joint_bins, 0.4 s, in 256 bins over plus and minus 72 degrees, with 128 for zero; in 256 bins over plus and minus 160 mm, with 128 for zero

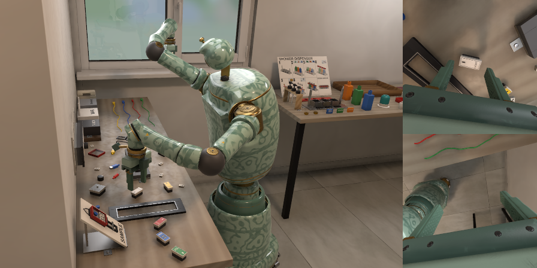R joints 134 10 64 101 11 129 13, 254 -570 296, 0 0 -100, 0 -100 0, 110. L joints 92 48 -72 98 124 -121 39, 554 261 56, 1 -1 -100, -77 -64 0, 59. Torso joints 192. Base. Camera 714 1463 789, -29 -87 -40, -95 29 5

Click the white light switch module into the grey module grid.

128 128 128 128 128 128 128 255 123 128 129 127 121 133 124 138 128 128 128 128
